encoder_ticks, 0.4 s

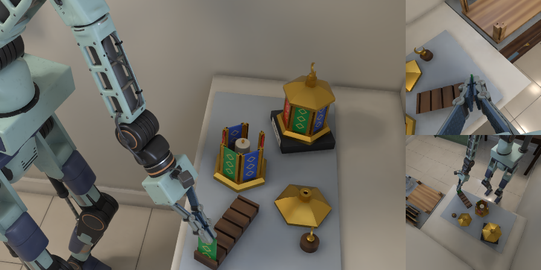R joints 6 37 -2 122 -3 -15 4, 587 -85 126, 58 -9 -81, -16 -99 0, 3. Torso joints 400. Base. Camera 836 -681 1073, -28 65 -71, 92 40 0
2121,2465,2020,3440,2015,1881,2099,3,400,0,0,2048

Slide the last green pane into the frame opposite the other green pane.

2120,2422,2021,3445,2014,1919,2099,0,400,0,0,2048
